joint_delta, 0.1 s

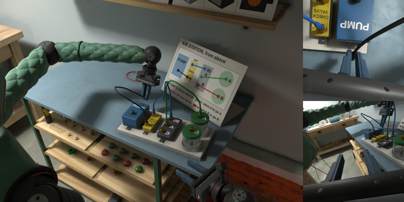R joints 121 106 -125 131 -19 56 -83, 471 -376 177, 13 98 -12, 99 -13 0, 45. L joints 93 31 -93 90 -69 98 -115, 774 76 91, -36 -3 -93, -9 100 0, 11. Torso joints 531. Base. Camera -58 -732 941, 59 54 -60, 65 -76 -5

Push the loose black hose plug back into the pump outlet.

L508518508512513491562489 B500500500
